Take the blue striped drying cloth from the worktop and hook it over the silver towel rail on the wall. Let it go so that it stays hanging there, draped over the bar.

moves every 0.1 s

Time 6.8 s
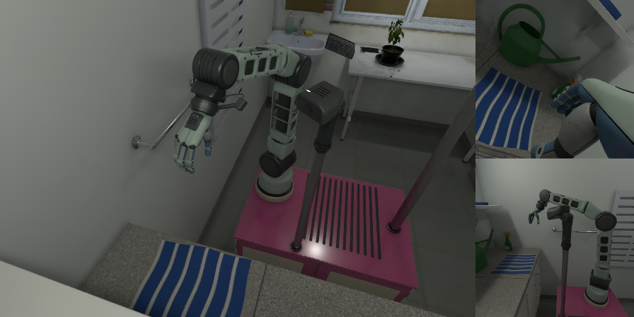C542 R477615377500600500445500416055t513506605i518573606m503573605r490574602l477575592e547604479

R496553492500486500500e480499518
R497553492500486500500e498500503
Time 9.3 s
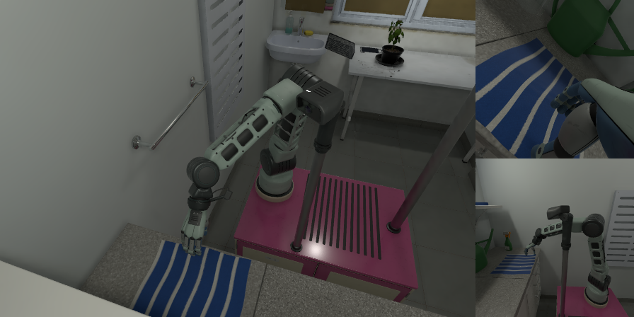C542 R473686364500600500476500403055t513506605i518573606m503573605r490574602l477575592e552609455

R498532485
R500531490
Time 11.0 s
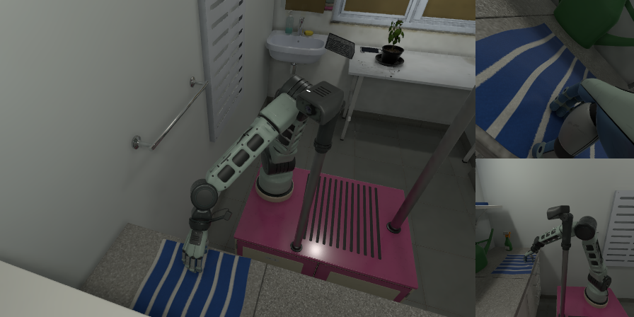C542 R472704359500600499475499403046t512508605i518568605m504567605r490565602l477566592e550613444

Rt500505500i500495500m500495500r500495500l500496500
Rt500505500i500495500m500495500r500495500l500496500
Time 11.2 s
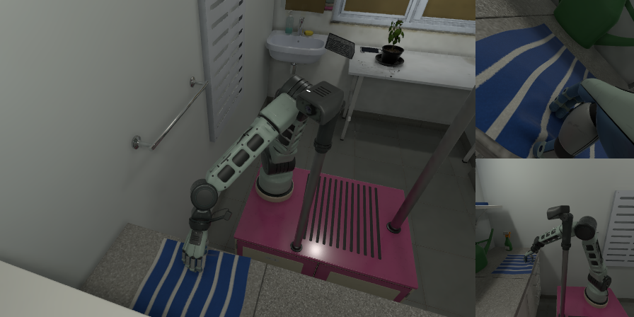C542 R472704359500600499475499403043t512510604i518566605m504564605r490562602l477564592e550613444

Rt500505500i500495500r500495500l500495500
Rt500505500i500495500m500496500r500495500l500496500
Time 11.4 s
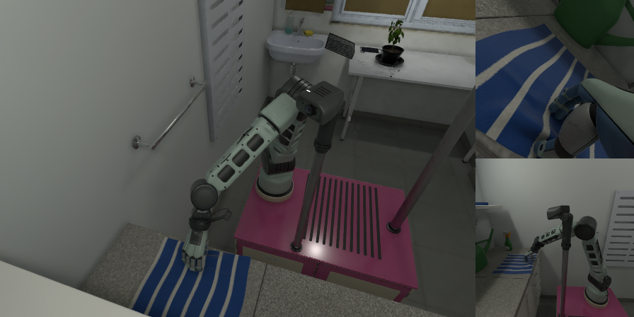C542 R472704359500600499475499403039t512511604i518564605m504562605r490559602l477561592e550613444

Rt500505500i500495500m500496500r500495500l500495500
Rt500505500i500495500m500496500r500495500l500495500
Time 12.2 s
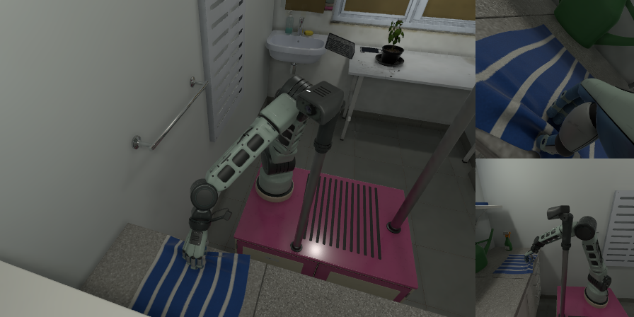C542 R472704360500600500475500403023t512518605i517555605m504554605r490547602l476548592e550613444

Rt500507500i500496500m500496500r500494500l500494500
Rt500508499i500496500m500496500r500494500l501494500
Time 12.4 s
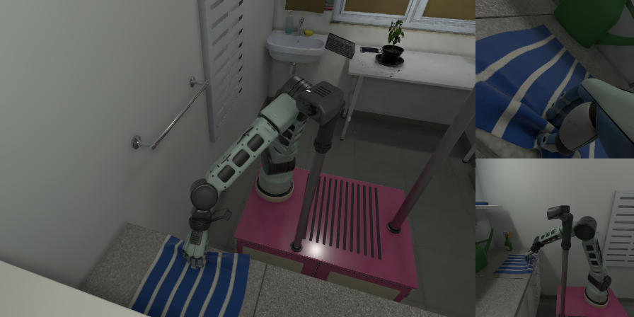C542 R472704360500600500475500403019t512520605i517552605m504551605r490544603l476544592e550613444

Rt500508499i500496500m500496500r500494500l501495500
Rt501508499i500496500m500496500
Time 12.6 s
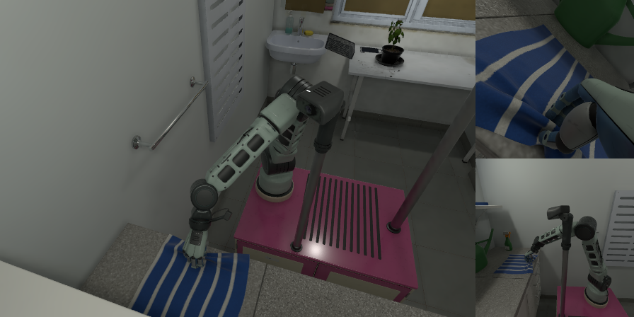C542 R472704359500600500475500403012t512525604i517550605m504549605r489540603l477541592e550613444

Rt501506500i500496500m500496500
R501504501t501504500i500497500m500496500
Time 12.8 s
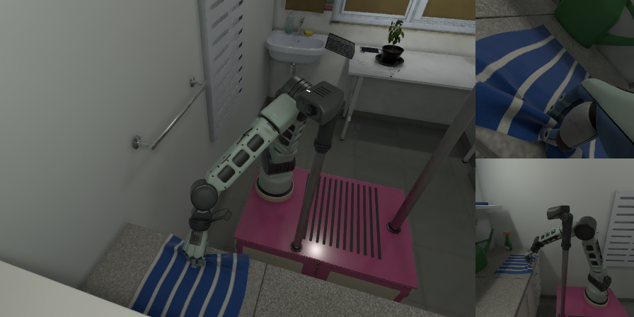C542 R472704359500600500475500403007t512527604i517548605m504547605r489539603l477540592e550613444

Rt500504500i500497500m500496500
Rt500505500i500497500m500496500
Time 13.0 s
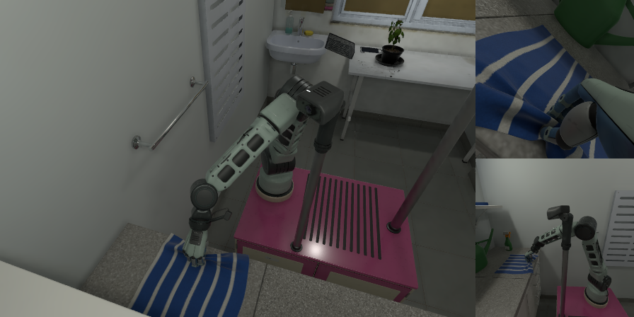C542 R472704360500600500475500403003t512529604i517545605m504544605r490539603l477540592e550613444

Rt500505500i500497500m500496500
Rt500505500i500497500m500496500
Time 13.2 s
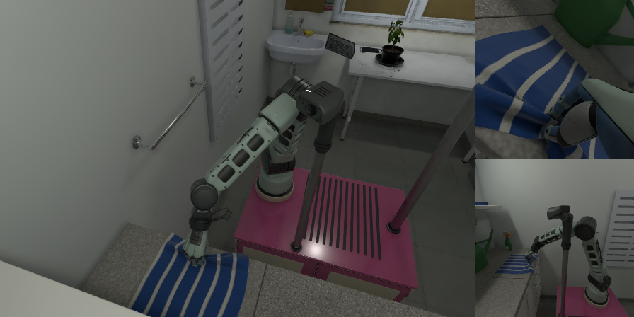C542 R472704360500600500475500403000t512530605i517544605m504542605r490539603l477540592e550613444

Rt500501500i500496500m500496500
Rm500496500
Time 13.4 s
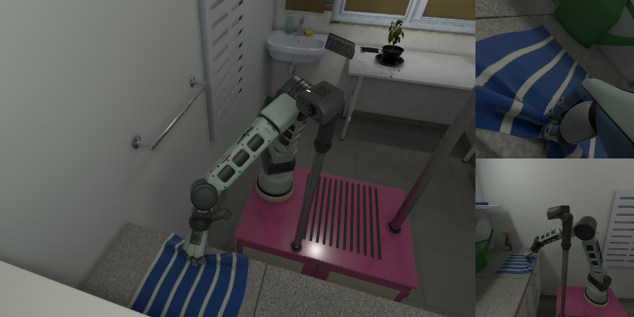C542 R472704360500600500475500403000t512530605i517543606m504540605r490539603l477540592e550613444

Ri500495499
Rt501509498i500497499m500499499
Rt503522492i499491496m500496497
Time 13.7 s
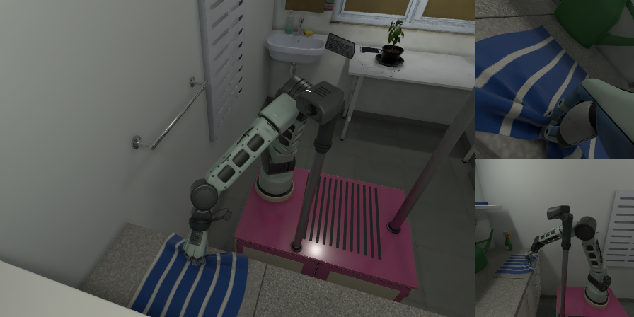C542 R472704359500600500475500403000t512530605i518541605m504540605r490539603l477540592e550613444

Rt504532485i498485493m501493496
Rt505534482i498483491m501491495
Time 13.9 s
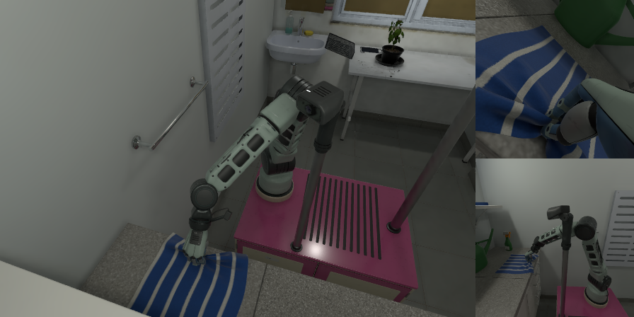C542 R472704360500600500475500403000t513532605i518542605m505540605r490539603l477540592e550613444

hold
hold
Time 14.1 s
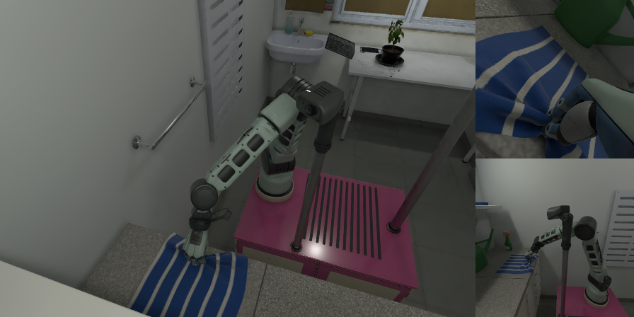C542 R472704360500600500475500403000t513533604i518542605m503540605r490539603l477540592e550613444

hold
R501499500
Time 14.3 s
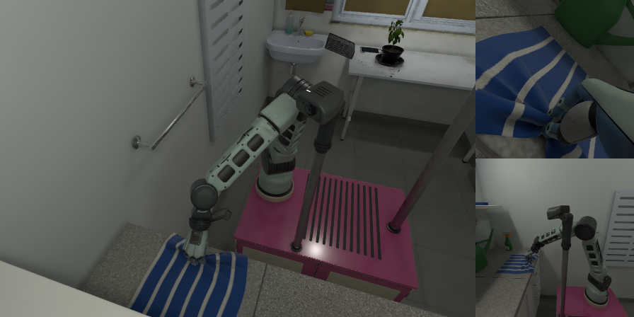C542 R472704360500600500475500403000t513533604i518542605m502539605r490539603l477540592e550613444

R501489500
R500473500
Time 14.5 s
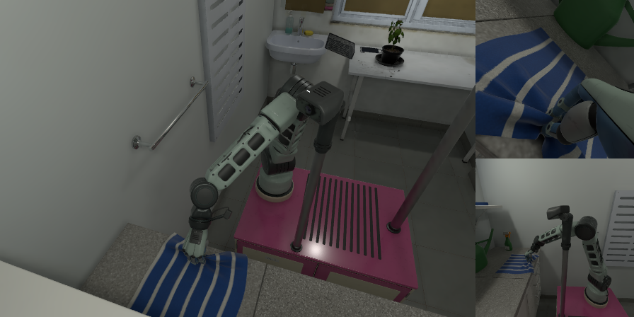C542 R472702360500600500475500403000t513533604i518543606m502539605r490539603l477540592e550613445

R500459500
R501453501
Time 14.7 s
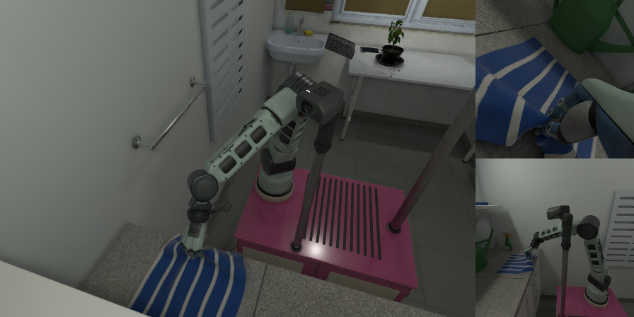C542 R472694359500600500475500403000t513533604i518543606m502539605r490539603l477540592e552612448

R502450503
R502450505
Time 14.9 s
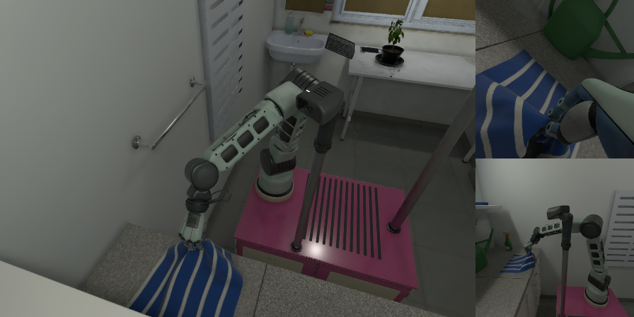C542 R473681360500600500475500403000t513533604i518543606m502539605r490539603l477540592e553610452

R502451508i498481491e499493522
R501450511500502500500e499492524
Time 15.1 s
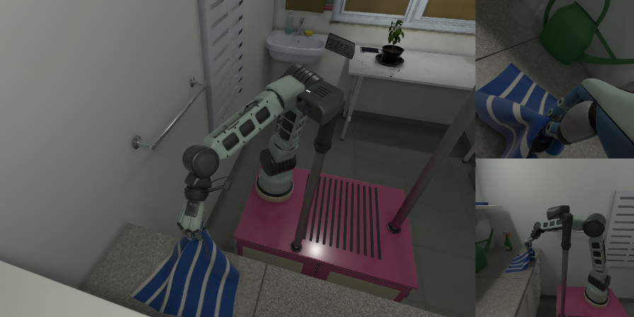C542 R473673362500600500475500403000t513534604i518543606m502539605r490539603l477540592e553609456

R502450513500506500500e501493524
R503452515500509500500t504532482m502491495
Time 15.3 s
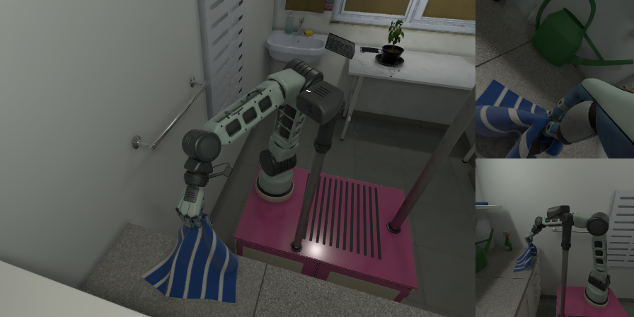C542 R473659365500600499469500405000t513534604i517543606m502539605r490539603l477540592e553607462

R503454517500512500500
R503454520500514500500e512497518
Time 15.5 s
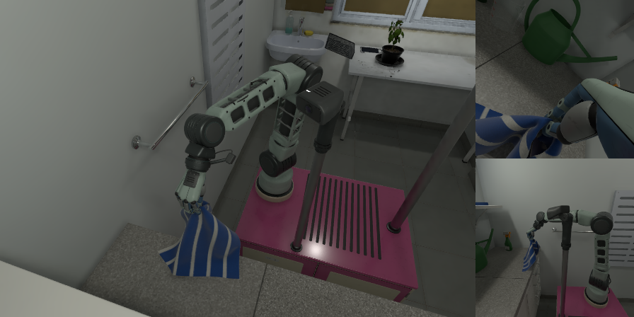C542 R473649369500600499460499408000t513534604i517543606m503540605r490539603l477540592e554606468

R503456522501514500500e522500506
R503459522501513501500e526503498
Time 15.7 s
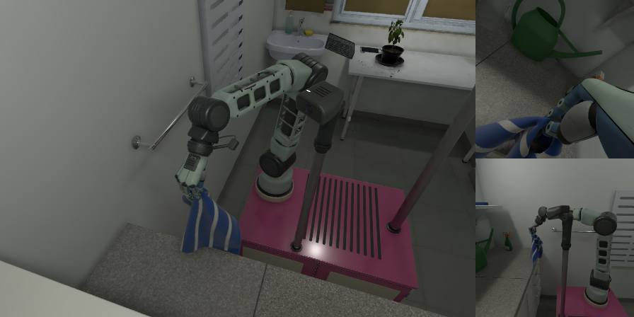C542 R474640374500600500451500413000t513534604i517543606m503540605r490539603l477540592e558606469

R503462522500512501500e526504494
R503467520500511500500
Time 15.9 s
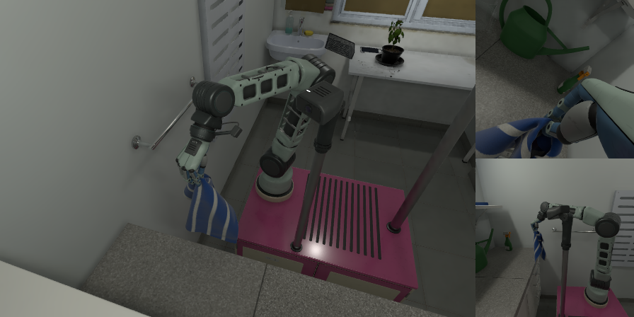C542 R474632379500600499443499418000t513534604i517543606m503540605r490539603l477540592e564606468

R502476515500508500500
R502486509500504500500
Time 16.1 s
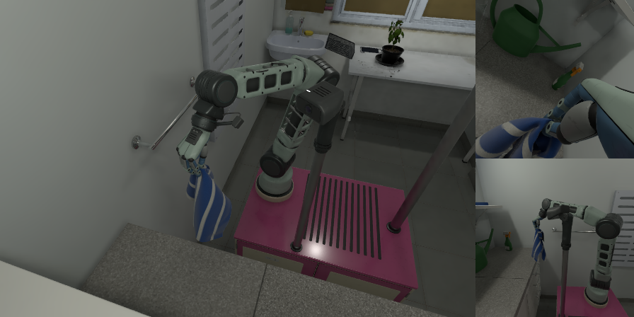C542 R474628382500600499439499421000t513534604i517543606m503540605r490539603l477540592e567607467

R502494504501502500500
hold
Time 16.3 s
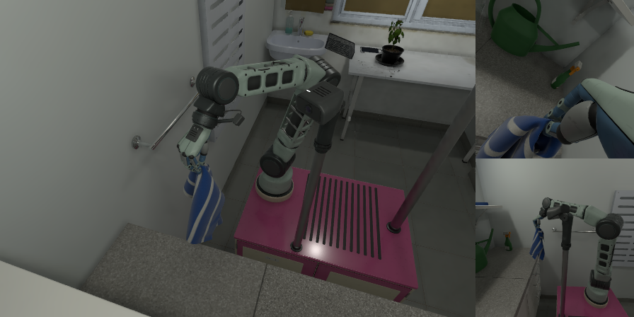C542 R475627382500600500438500421000t513534604i517543606m503540605r490539603l477540592e568607467

hold
hold
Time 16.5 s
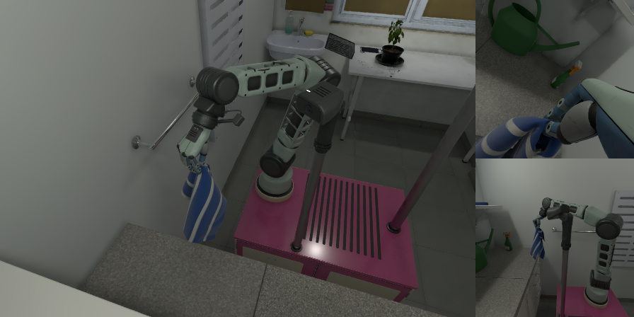C542 R475627382500600500438500421000t513534604i517543606m503540605r490539603l477540592e568607467

hold
R500500500
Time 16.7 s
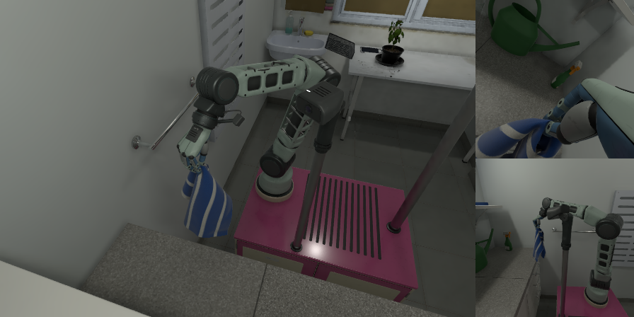C542 R475628382500600500438500421000t513534604i517543606m503540605r490539603l477540592e568607467

hold
hold
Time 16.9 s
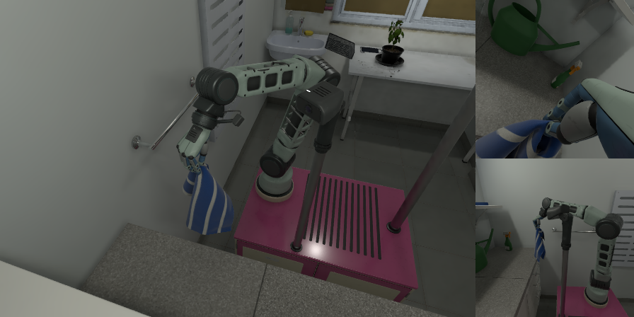C542 R475628382500600500438500421000t513534604i517543606m503540605r490539603l477540592e568607467

hold
hold
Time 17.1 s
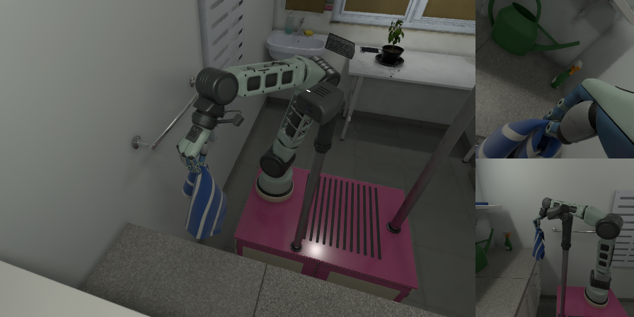C542 R475628382500600500438500421000t513534604i517543606m503540605r490539603l477540592e568607467

R498490513499505502500
R496479526498510504500
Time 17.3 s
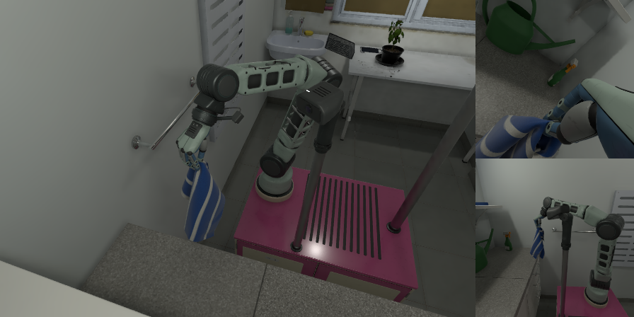C542 R474625386498600499435498424000t513534604i517543606m503540605r490539603l477540592e570608467

R496471536498513505500
R494468541498515506500e525509490
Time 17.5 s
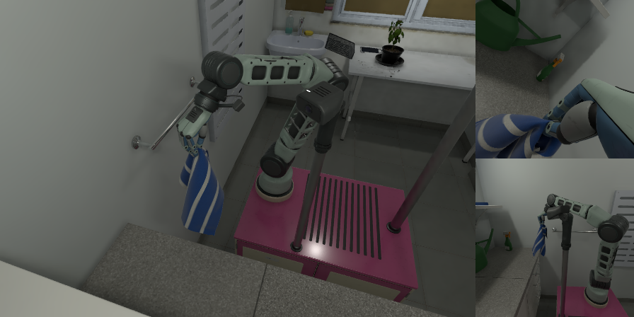C542 R472619394494600498427494432000t513534604i517543606m503540605r490539603l477540592e575609466

R493466543498517507500e523509487
R493466542498517506500e517508488
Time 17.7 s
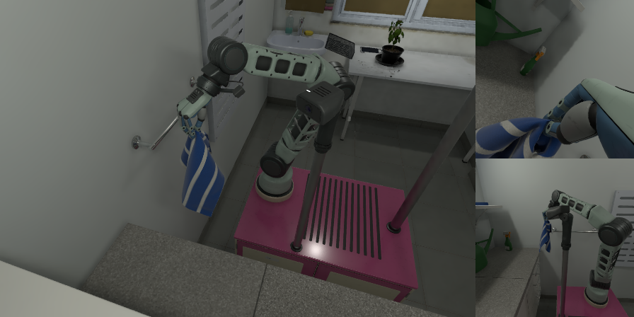C542 R471613401490599497421490439000t513534604i517543606m503540605r490539603l477540592e580611463

R493467542498516506500
R493467542498516506500
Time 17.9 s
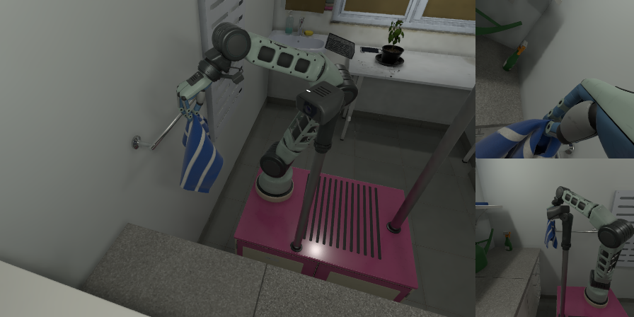C542 R469606411485599497415486449000t513534604i517543606m503540605r490539603l477540592e583612461

R493467543498517506500
R492466543498517507500
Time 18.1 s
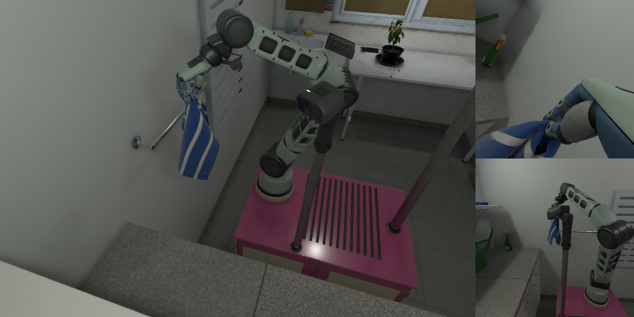C542 R467597423479598497409480464000t513534604i517543606m503540605r490539603l477540592e584613459

R493467542498516507500
R493467542498516506500e494502489
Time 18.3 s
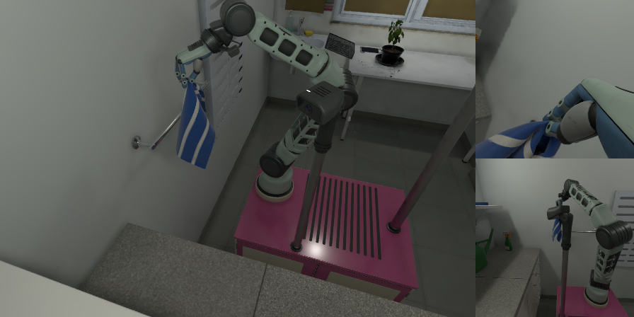C542 R466591430475597498407476472000t513534604i517543606m503540605r490539603l477540592e584614458

R492468541498517506500
R491470540498518507500
